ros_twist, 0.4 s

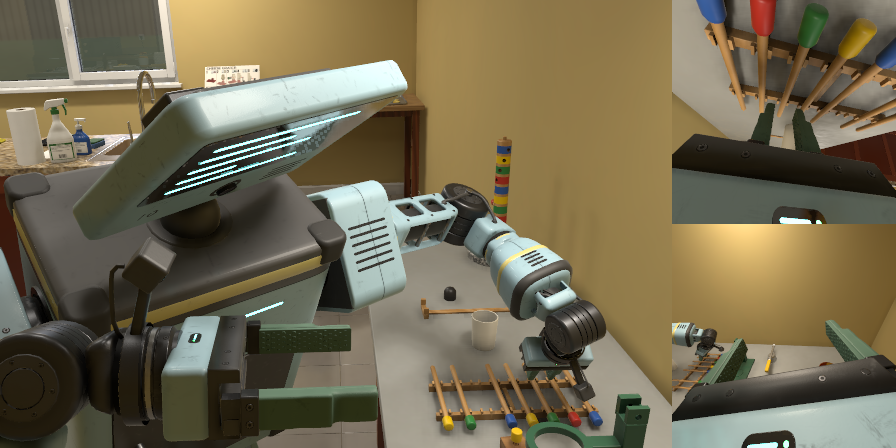R 453 -39 487, 51 85 -7, 85 -49 19, 110. L 202 618 62, -46 34 -82, -60 -80 1, 27. Base. Camera 747 -262 732, -75 56 -34, 61 79 -3

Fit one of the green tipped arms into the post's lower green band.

right_twist: {linear: {x: 0.000, y: 0.000, z: 0.000}, angular: {x: 0.00, y: 0.00, z: 0.00}}
right_gripper: {position: 0.110}
left_twist: {linear: {x: -0.023, y: 0.015, z: -0.065}, angular: {x: 0.00, y: 0.00, z: 0.00}}
left_gripper: {position: 0.027}
cmd_vel: {linear: {x: 0.000, y: 0.000}, angular: {z: 0.000}}
